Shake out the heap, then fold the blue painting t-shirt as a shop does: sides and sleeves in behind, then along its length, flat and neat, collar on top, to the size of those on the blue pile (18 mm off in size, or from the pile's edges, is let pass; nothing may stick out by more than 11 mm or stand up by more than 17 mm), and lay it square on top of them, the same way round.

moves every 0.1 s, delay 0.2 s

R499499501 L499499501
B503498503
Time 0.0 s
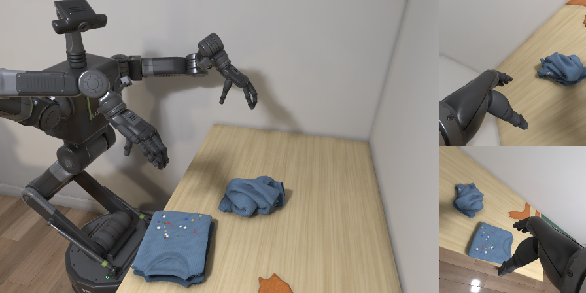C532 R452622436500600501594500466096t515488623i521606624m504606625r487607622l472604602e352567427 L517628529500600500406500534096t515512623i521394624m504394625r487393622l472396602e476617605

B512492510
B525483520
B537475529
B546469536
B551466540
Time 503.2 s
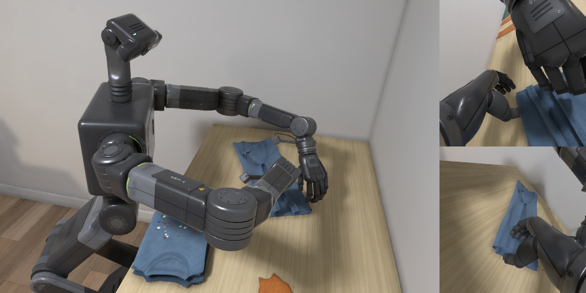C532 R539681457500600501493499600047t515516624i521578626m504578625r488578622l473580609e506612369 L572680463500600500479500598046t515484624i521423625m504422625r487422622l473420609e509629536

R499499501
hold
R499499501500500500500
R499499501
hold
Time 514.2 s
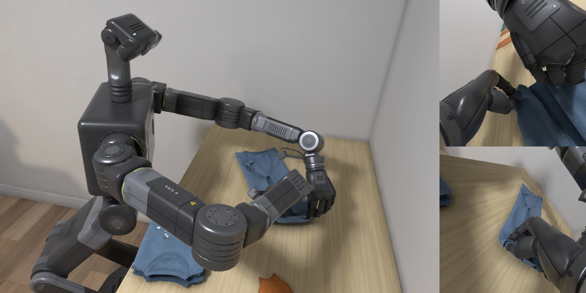C532 R541682442500600500485500599000t515539625i522553626m503553626r488547621l472549610e500617361 L574683444501600492486508599001t515465625i521449626m507449626r487453622l473451609e509630515

R500499493 L499499493
hold
hold
hold
hold
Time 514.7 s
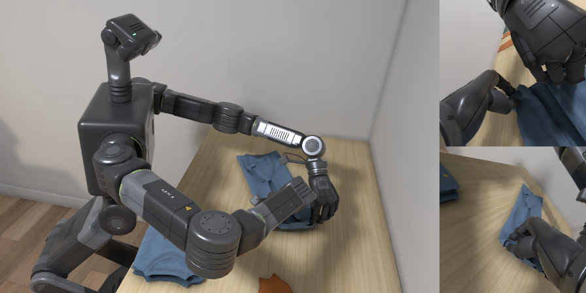C532 R542683437500600500485500599000t515539625i522553626m503553626r488547621l472549610e498618358 L575683438501599489486511598001t515465625i521449626m507449626r487453622l473451609e508630507

hold
R499495503e501495501 L498494504
R498490506 L498488507500499500500
R498484510 L497481511
R497480513500499500500 L496478513
R496476515 L495474516
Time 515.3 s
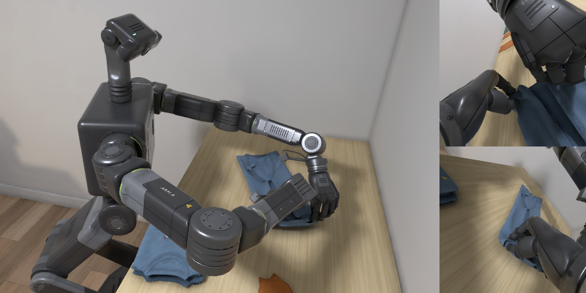C532 R542681438500600500485500599000t515539625i522553626m503553626r488547621l472549610e498616358 L575680440502599490485511598001t515465625i521449626m507449626r487453622l473451609e508630510

R496476517500499500500 L495473519500499500500e505487528
R496475519 L495472521
R495476520500499500500e508486511 L495474521
R495476521e507486510 L495475522
R495477522499500499500 L494475523
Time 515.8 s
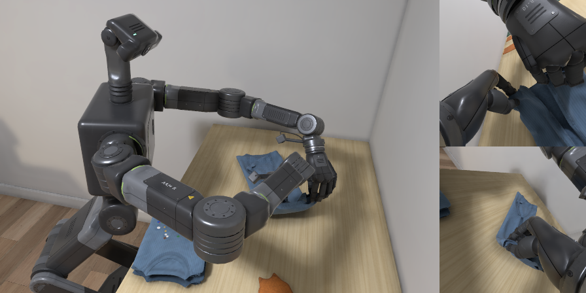C532 R541669446500600500484500599000t516539625i522553626m503552626r488547621l472549610e501612361 L573668449502599490484511598001t515465625i521449626m507449626r487453622l473451609e511624525

R495478523498500500500 L494476525499500500500
R496477525 L495476526
R495480526499500500500 L495479527499500500500
R495482526498500499500 L495481527498500500500
R495485526498500499500e510486521 L494485528e494495525
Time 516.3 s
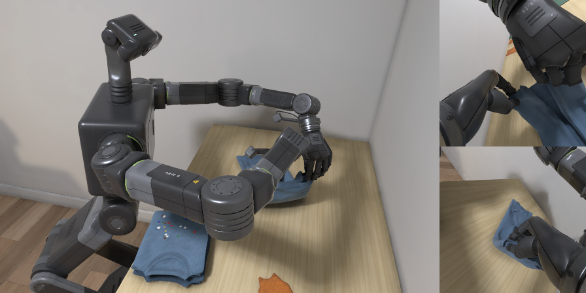C532 R539658457500600498483502599000t516539625i522553626m503552626r488547621l472549610e505605368 L571656461502599489484511598001t515465625i521449626m507449626r487453622l473451609e510620538

R495487528498500499500e510485523 L494487529498500500500e493495525
R494489530497500500500 L494488531498500500500
R494490531497500500500 L494489532498500500500
R494492531497500499500 L494492533498500500500
R494493531497500499500 L494493533498500500500
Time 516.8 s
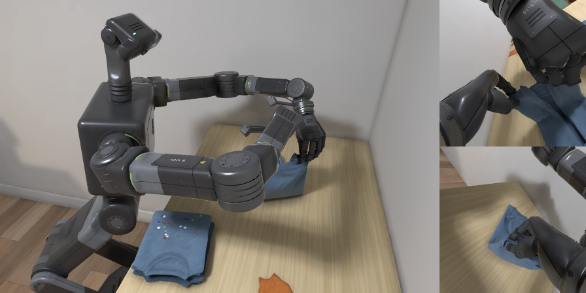C532 R537652471501600493483507598000t516539625i522553626m503552626r488547621l472549610e510598379 L569649475503599485484515598001t515465625i521449626m507449626r487453622l473451609e507618551

R493495531497500499500e508490531 L493496532498500500500
R493498530497500499500e507491531 L493498531498500500500i497523489
R494501530497500499500e506493531 L493501532497500500500
R494504530497500499500e506497532 L494503532
R494505530497500499500m502488494e505498533 L494506532498500500500
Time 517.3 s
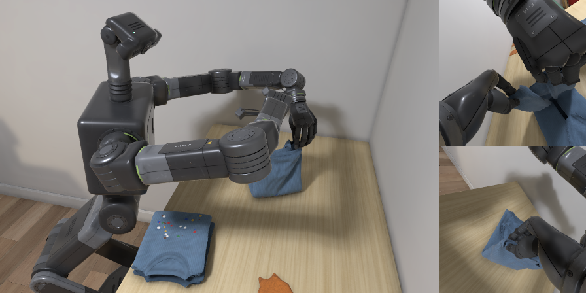C532 R534650486502599488483512598000t516539625i522553626m503552626r488547621l472549610e515593394 L566647491503598482484519597001t515465625i522449626m507449626r487453622l473451609e501619564

R494505530497500499500e504498535 L494506531498500500500
R494507529497500499500e503499536 L494508530497500500500
R494508528497500499500e501499534 L494508528497500499500
R494512526496500499500e501504533 L494513527498500500500e487508515
R495513525496500499500e500506533 L495514527498500500500e487507513
